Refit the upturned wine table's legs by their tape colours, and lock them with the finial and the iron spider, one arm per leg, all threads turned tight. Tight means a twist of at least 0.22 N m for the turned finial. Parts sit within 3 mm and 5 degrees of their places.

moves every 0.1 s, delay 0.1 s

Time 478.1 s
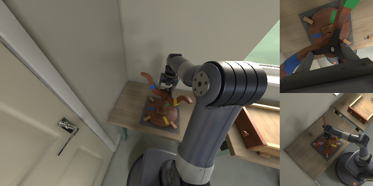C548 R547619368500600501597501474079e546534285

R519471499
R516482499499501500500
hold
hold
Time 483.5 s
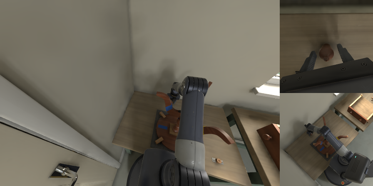C548 R578695389500600500600500502062e564578327

R500500499
R501499499500500500460
R501499499500500500460
R500500499500500500460
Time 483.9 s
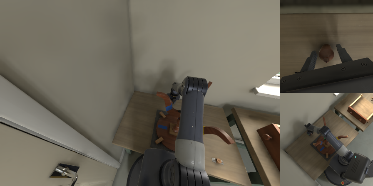C548 R578695389500600500600500502049e564579328

R500500499500500500460
R500499500500500500460
hold
R500499499
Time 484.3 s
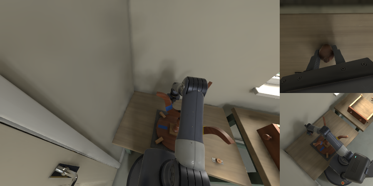C548 R578695389500600500600500502037e564579328

hold
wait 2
R500489499
R500477498500499500500
R499466495500496500500
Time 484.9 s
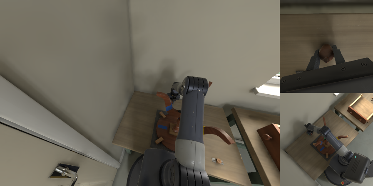C548 R578691388500600500600500502037e564575326

R497460490500493500500
R494454483500488500500
R492453476499484499500
R492454473499483499500
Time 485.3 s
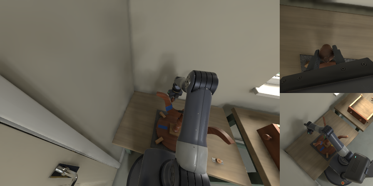C548 R576672382501600500598499519037e561560316

R491455469499481499500
R490458467499481499500
R490459466500481499500
R490458466500481499500
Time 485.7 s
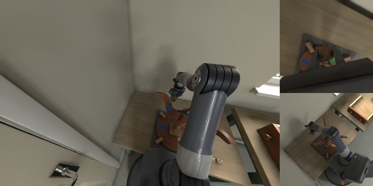C548 R572655370503600500590498543037e558548305

R491457467500482500500
R494456468500483500500
R497454468500484500500
R500454468499484500500
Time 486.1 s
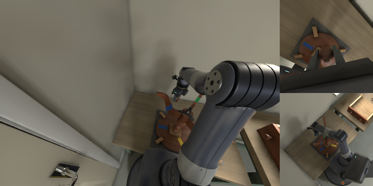C548 R569633354503600502573496568037e553534280

R501456468499484501500
R501458465499484501500
R500460462499484501500
R499463459498483501500
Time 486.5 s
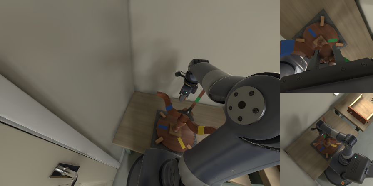C548 R569615339502600502554498584037e549528260

R499470459498482501500
R499488464499485501500
R498508473499489501500
R499519485499494500500
